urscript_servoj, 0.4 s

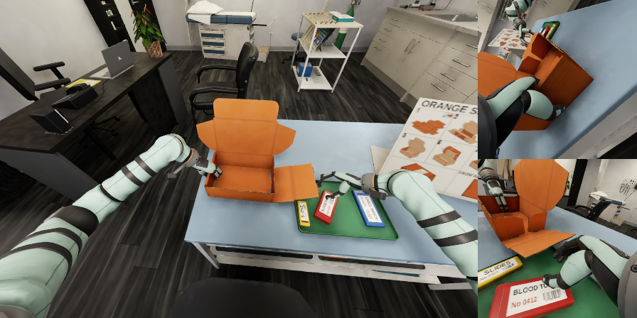R joints 17 55 -9 103 110 -68 19, 464 -261 46, -20 54 -82, 92 40 4, 35, tips 13 15 104, 18 63 105, 4 64 105. L joints 44 44 -32 95 102 -83 -31, 509 150 20, 14 0 -99, -2 100 0, 4, tips 13 -39 102, 18 -54 104, 4 -55 102. Torso joints 205. Base. Head 4 40. Camera 165 6 543, 65 6 -76, 8 -100 -1
servoj([0.2969, 0.9635, -0.1499, 1.7900, 1.9160, -1.1952, 0.3284]) # right
rq_move(143) # right
set_thumb([0.013, 0.015, 0.104]) # right
set_index([0.018, 0.063, 0.105]) # right
set_middle([0.004, 0.064, 0.105]) # right
servoj([0.7626, 0.7622, -0.5563, 1.6507, 1.7888, -1.4545, -0.5381]) # left
rq_move(244) # left
set_thumb([0.013, -0.039, 0.102]) # left
set_index([0.018, -0.054, 0.104]) # left
set_middle([0.004, -0.055, 0.102]) # left
set_torso([0.205])
set_base([0.000, 0.000, 0.0000])
set_head([0.0779, 0.6910])

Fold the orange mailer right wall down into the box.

servoj([0.3727, 0.9667, -0.1848, 1.8665, 1.8851, -1.2097, 0.3360]) # right
rq_move(142) # right
servoj([0.7608, 0.7563, -0.5590, 1.6438, 1.7833, -1.4516, -0.5434]) # left
rq_move(255) # left
set_thumb([0.015, -0.062, 0.089]) # left
set_index([0.017, -0.038, 0.097]) # left
set_middle([0.004, -0.045, 0.097]) # left
set_base([0.000, 0.000, -0.0001])
set_head([0.0768, 0.6905])
